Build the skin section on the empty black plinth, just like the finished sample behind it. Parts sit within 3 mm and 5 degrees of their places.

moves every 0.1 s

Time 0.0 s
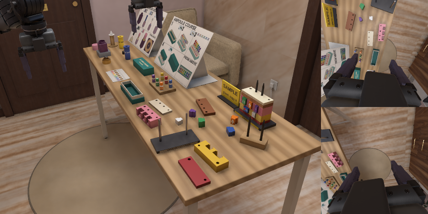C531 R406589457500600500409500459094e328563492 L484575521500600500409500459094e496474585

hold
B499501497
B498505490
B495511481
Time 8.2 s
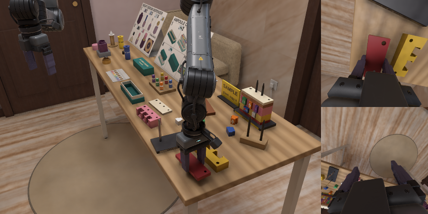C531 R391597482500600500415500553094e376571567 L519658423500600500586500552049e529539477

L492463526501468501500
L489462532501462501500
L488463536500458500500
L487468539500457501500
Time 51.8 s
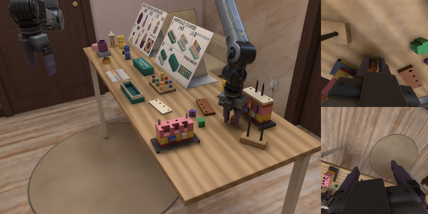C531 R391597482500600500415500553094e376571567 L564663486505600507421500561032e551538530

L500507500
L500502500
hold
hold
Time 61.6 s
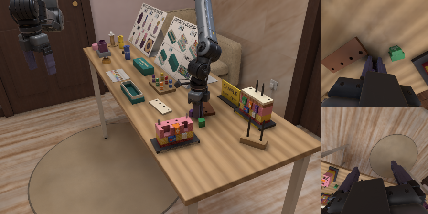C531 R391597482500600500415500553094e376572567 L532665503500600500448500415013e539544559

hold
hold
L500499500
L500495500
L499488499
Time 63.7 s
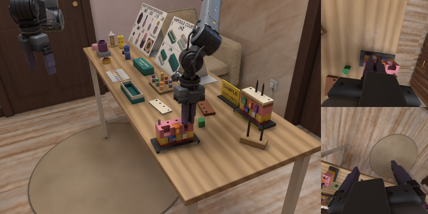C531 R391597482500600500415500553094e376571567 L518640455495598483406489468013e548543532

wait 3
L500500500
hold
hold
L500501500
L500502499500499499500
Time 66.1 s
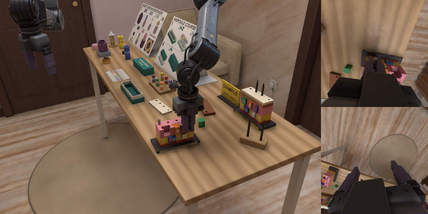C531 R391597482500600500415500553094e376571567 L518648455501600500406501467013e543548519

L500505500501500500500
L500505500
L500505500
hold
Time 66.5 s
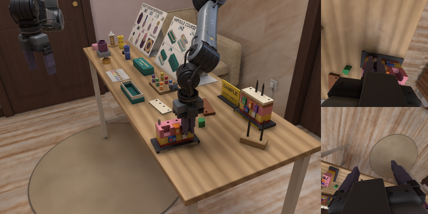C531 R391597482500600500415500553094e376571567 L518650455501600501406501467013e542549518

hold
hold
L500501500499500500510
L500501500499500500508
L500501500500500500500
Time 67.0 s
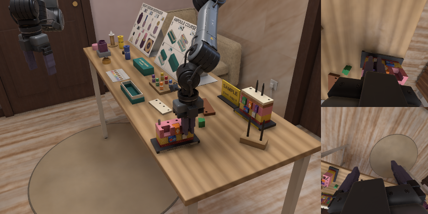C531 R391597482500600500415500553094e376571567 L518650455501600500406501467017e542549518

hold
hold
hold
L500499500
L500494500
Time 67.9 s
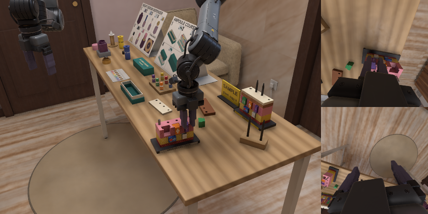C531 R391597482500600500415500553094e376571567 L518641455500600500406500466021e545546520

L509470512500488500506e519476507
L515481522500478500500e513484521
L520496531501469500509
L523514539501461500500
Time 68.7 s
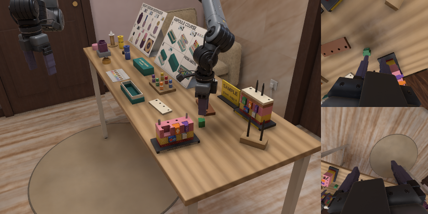C531 R391597483500600500415500553094e377571567 L535646481500600501476500403035e543545549

L514525521499479499500
L508516512500488499500
L503509505
L501504501500499500500
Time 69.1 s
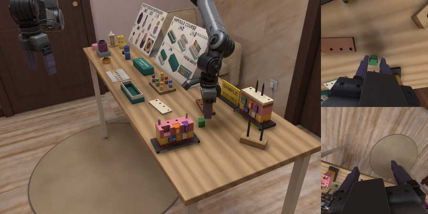C531 R391597482500600500415500553094e376571567 L540654488500600500497500400035e538548554

hold
hold
hold
hold
L500505499
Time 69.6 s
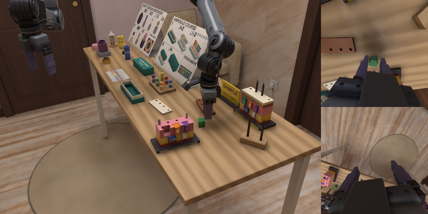C531 R391597482500600500415500553094e376571567 L540655488500600500498500400035e538548554

L500511499
L500517499
L501521500
L500519500
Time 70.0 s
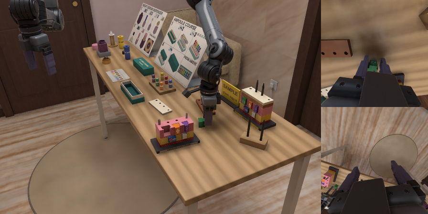C531 R391597482500600500415500553094e376571567 L540662488500600500498500400035e537551551

L500513500499500500476
L500506500
hold
hold
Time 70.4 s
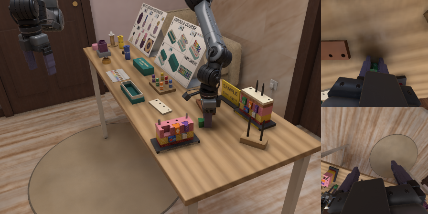C531 R391597482500600500415500553094e376571567 L540665488500600499498499400022e536552550

hold
hold
hold
L500496500e504497499
L500490500500501500500
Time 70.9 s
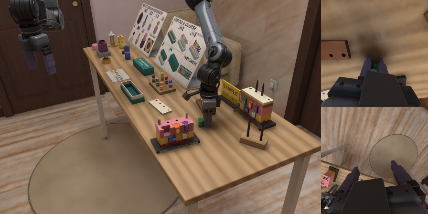C531 R391597482500600500415500553094e376571567 L540665488500600500498500400022e536551550

L499481498500502500500
L496472496500504500500
L492464492500510500500
L487459486501517500500
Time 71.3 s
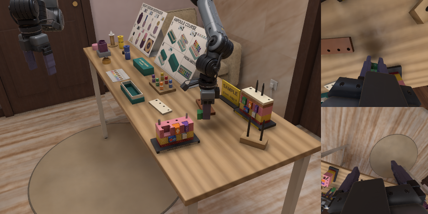C531 R391597483500600500415500553094e376571567 L538653486500600499489499401022e540547553

L480458479501524500500
L474459475500529501500e519487475
L469465470498531500500e517489470
L465473466496532500500
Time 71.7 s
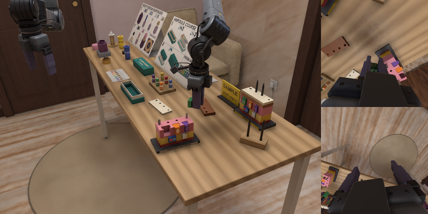C531 R391597482500600500415500553094e376571567 L527635475501600498450498413022e547542544

L462484463495532500500
L461494462495532499500
L462505462495529499500
L465513465495526499500
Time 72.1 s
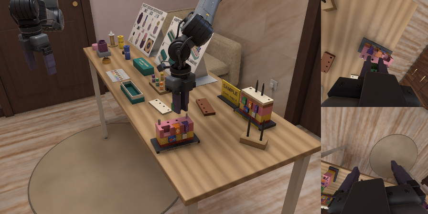C531 R391597482500600500415500553094e376571567 L512631461499600491418494443022e547544527

L472517472494520499500
L481517480494513499500
L489512490496507499500
L495507496
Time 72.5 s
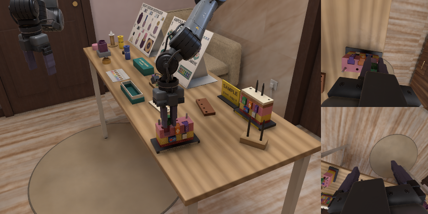C531 R391597482500600500415500553094e376571567 L500639449498599484405493468022e543548520

L499504499
hold
hold
L500500500
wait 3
L500501500
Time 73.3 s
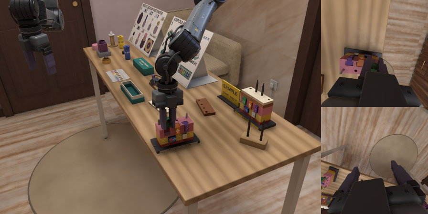C531 R391597482500600500415500553094e376571567 L500640449498599483406493468022e543548520

L500503500500501501500
L500504499
L501504500
L500503501
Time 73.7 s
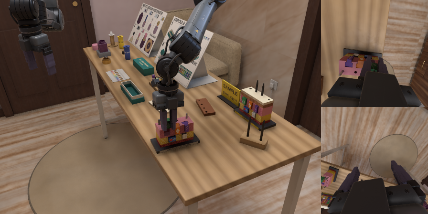C531 R391597482500600500415500553094e376571567 L500641449497599483405492469022e543548520

L500502502
L501502502501500500500
L501503501503500499500
L500505500504500499500
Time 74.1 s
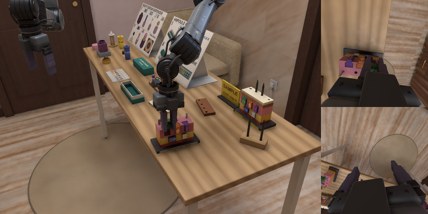C531 R391597482500600500415500553094e376571567 L501642449498599485405493469022e542549519

L499506500505500499500
L500505500506500499500
L500505500506500500500
L500506500505500500500
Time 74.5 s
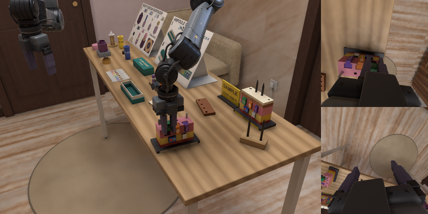C531 R391597482500600500415500553094e376571567 L500645449499600494405497468022e539551514

L500505500504500499500
L499505500504500499500
L499505500
L500505500502500500500
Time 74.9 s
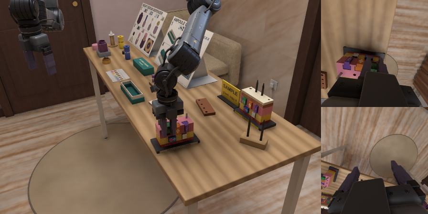C531 R391597482500600500415500553094e376571567 L500647449500600499405499468022e536553511

L500505500
L500505499
L500506500
L500505500
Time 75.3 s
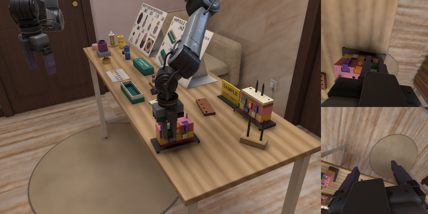C531 R391597482500600500415500553094e376571567 L500650449500600500405500468022e535553510

hold
hold
L500501500500500500510
L500501500500500500508
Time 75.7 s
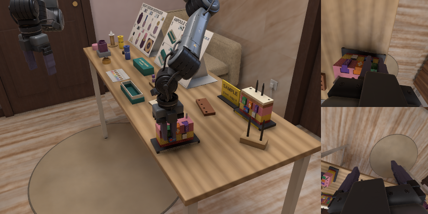C531 R391597482500600500415500553094e376571567 L500650449500600500405500468022e535554510

hold
hold
L500498500
L500493500
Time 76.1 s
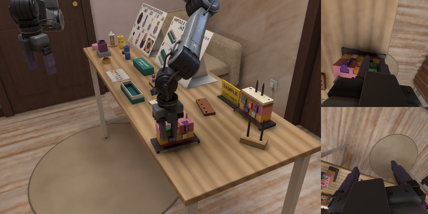C531 R391597482500600500415500553094e376571567 L500650449499600500405500468030e535554510

L500487500
L500478500
L501471501500500499503e512488497
L505468506e521477495
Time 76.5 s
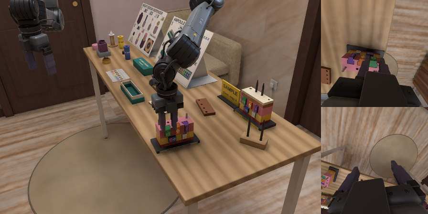C531 R391597482500600500415500553094e376571567 L501639449500600499405500468030e538550509

L509470514500501500509e528466496
L515480525e531462504
L520492536501502500510e528469520
L524503546501503501500
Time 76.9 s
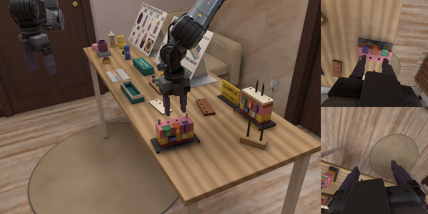C531 R391597482500600500415500553094e377572567 L508632462500600500404500471048e551536513

L527510551500503501509
L530514553500503500500
L530517552500503500508
L530518550500503500500e493498564
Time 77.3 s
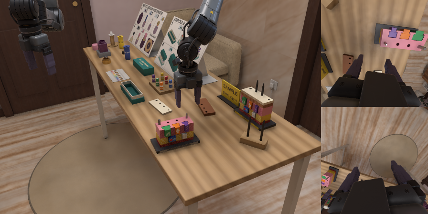C531 R391597482500600500415500553094e377572567 L522638485500600500403500475065e557528535

L530519550500503500503e478511576
L528522552500503500500e469513573
L528524550499503499500e463513564
L527525546499503499500e459515553
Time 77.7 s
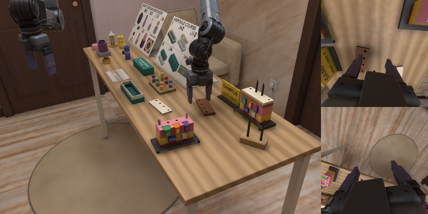C531 R391597483500600500415500553094e377571567 L535648508500600500402500479068e544533566

L523525543500503500500e459516540
L518523534e466515525
L513519523500501499500e480510512
L507513512500501499500
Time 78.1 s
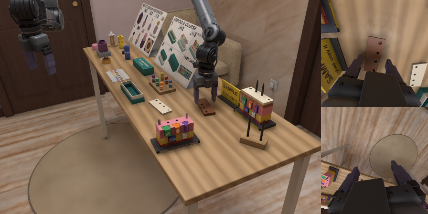C531 R391597483500600500415500553094e376571567 L542658521500600500402500482068e530539578

L503507505
L501503501
hold
L500500500
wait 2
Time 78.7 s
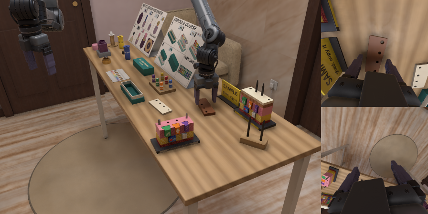C531 R391597482500600500415500553094e376571567 L543659522500600500402500482068e530540578

L500503500
L500506500
L499510500
L499513499
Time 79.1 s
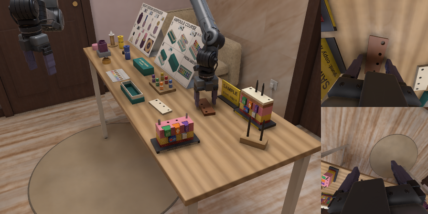C531 R391597482500600500415500553094e376571567 L543663522500600500402500482068e530541577

L500512499
L501508500500500500470
hold
L500501500
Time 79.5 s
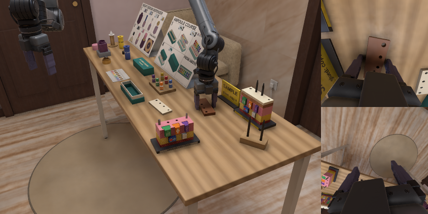C531 R391597482500600500415500553094e376571567 L543666522500600500402500482067e529543575

hold
hold
hold
L500499500
L500495500
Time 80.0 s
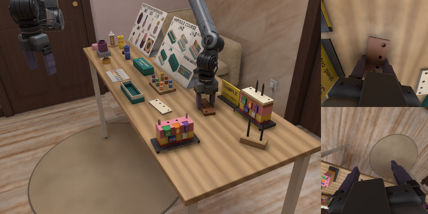C531 R391597482500600500415500553094e376571567 L543666522500600500402500482049e529543575

L500488499
L498479496500502500500
L495471492500506500500e499491509
L489467483500514501500e492500508
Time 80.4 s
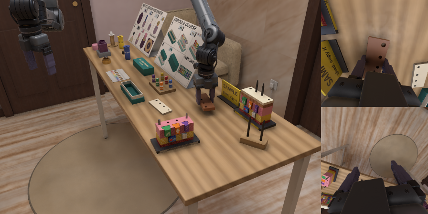C531 R391597482500600500415500553094e376571567 L541657520500600500401500486049e530539579

L483466473500521501500e489509502
L477467461500528500500e499512489
L473470454500533500500e515509474
L472473450500536500500e526508461
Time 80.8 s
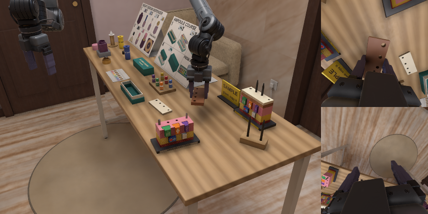C531 R391597483500600500415500553094e376571567 L533644507500600500402500521049e530543574

L471476449500537500500e534504449
L469480449500536500500e532503440
L469484448501535500500e525505434
L468492448500533501500e526495424
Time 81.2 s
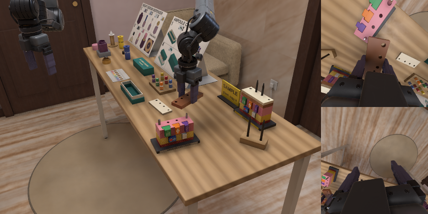C531 R391597482500600500415500553094e376571567 L518633482500600500433500575049e543545549

L471500451500530501500e525484420
L478505461500523500500e510491436
L482509471500516500500
L488509483500509500500
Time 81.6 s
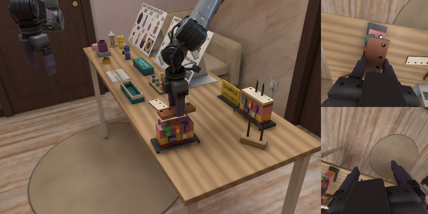C531 R391597482500600500415500553094e376572567 L507635464500600500465500594049e548543521

L495505492500504500500
L499503497
hold
hold
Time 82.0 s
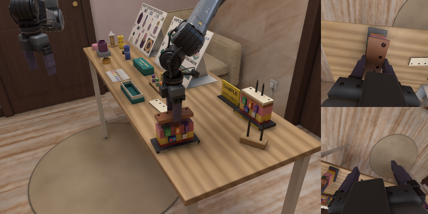C531 R391597482500600500415500553094e376572567 L506637462500600500468500595049e547544519

hold
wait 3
L500501500
L501502501
L501503500
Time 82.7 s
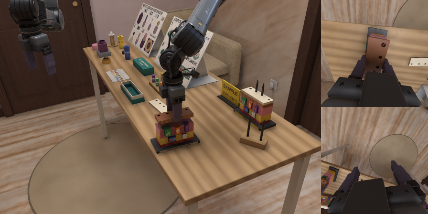C531 R391597482500600500415500553094e376572567 L506637462500600500468500595049e546544519

L500503500
L499504500
L500505500
L500504500
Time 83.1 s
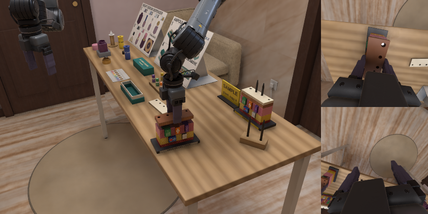C531 R391597482500600500415500553094e376572567 L506639462500600500468500595049e546544519

L500504500
L500507500
L500509500
L500507500
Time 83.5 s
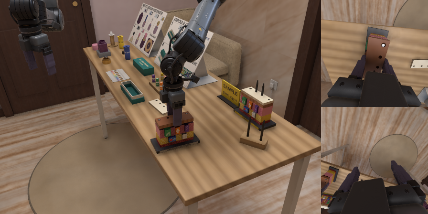C531 R391597482500600500415500553094e376572567 L506642462500600500468500595049e545546519

L500505500500500500513
hold
hold
hold
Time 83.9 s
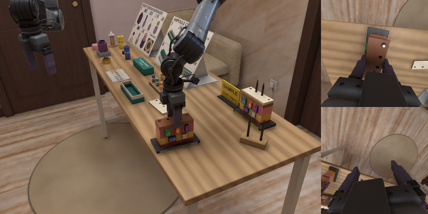C531 R391597482500600500415500553094e376572567 L506643462500600500468500595050e545546519

hold
hold
hold
L500495500
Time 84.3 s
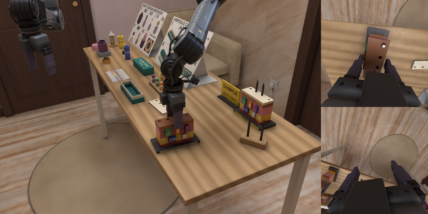C531 R391597482500600500415500553094e376572567 L506643462500600500468500595062e545546519

L500490501
L499484505500503500500
L498481511500506500500
L496484523500513500500
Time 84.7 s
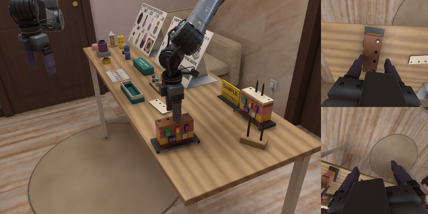C531 R391597482500600500415500553094e376572567 L505636465500600500475500597062e548543520

L492491535500521500503
L489501546500527500500
L488510553500532500505
L488516556500534500500
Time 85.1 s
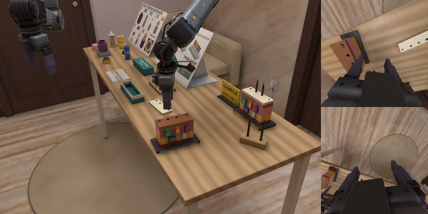C531 R391597482500600500415500553094e376572567 L501638487501600500519500598066e553536529

L487520556500534501506
L487522555500535501500
L488524554500534500500
L489526551500532500500
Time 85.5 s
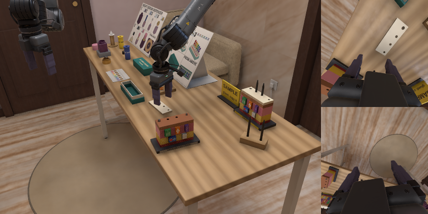C531 R391597482500600500415500553094e376572567 L495648512500600501566499575068e555532535

L490527546500529500500
L492525537499522500500
L494521526499515501500
L496515515500508501500
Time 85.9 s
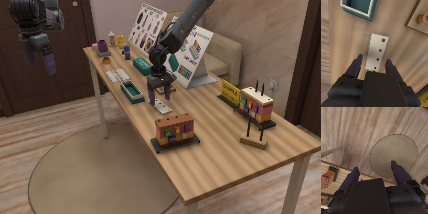C531 R391597483500600500415500553094e376572566 L492659527500600500585500552068e552536536

L498509506500503500500
L499504502500501500500
hold
hold
hold
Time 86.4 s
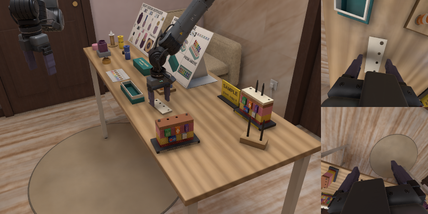C531 R391597482500600500415500553094e376572567 L492660527500600500586500551068e551538536

hold
L501505499
L501511499
L500513499
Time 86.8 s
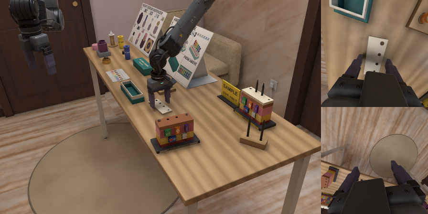C531 R391597482500600500415500553094e376572567 L492663527500600500586500551068e550539537

L499512500500500500470
L500507500
L500502500
hold
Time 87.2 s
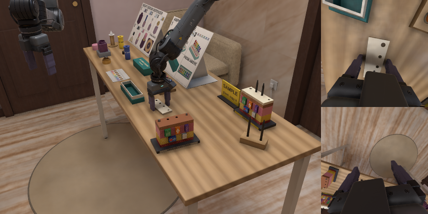C531 R391597482500600500415500553094e376572567 L492666527500600500586500551068e549541537

hold
hold
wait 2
L500499500
L500495499e502497503
